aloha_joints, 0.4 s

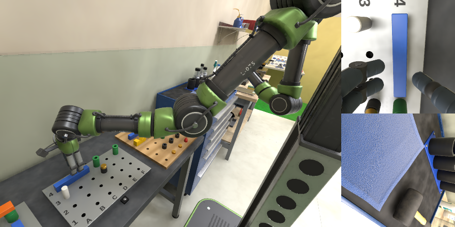R joints 31 -21 137 0 -108 -1, 382 -394 1094, 65 -37 -67, 58 -33 74, 126, tips 0 -75 146, 12 74 147, -12 74 147. L joints 37 26 61 29 -59 129, 580 540 944, -1 1 -100, 100 -9 -2, 31, tips 0 25 146, 12 -23 147, -12 -23 147. Torso joints 802. Base. Camera 80 728 1439, 45 -76 -47, -82 -56 11
[0.642, 0.454, 1.068, 0.509, -1.036, 2.247, 0.25, 0.000, 0.025, 0.146, 0.012, -0.023, 0.147, -0.012, -0.023, 0.147, 0.533, -0.358, 2.383, 0.007, -1.883, -0.010, 1.00, 0.000, -0.075, 0.146, 0.012, 0.074, 0.147, -0.012, 0.074, 0.147, 0.802, 0.000, 0.000, 0.000]

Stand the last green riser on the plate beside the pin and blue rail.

[0.612, 0.446, 1.153, 0.672, -1.478, 1.723, 0.25, 0.000, 0.025, 0.146, 0.012, -0.024, 0.147, -0.012, -0.024, 0.147, 0.533, -0.357, 2.383, 0.007, -1.884, -0.009, 1.00, 0.000, -0.075, 0.146, 0.012, 0.074, 0.147, -0.012, 0.074, 0.147, 0.802, 0.000, 0.000, 0.000]
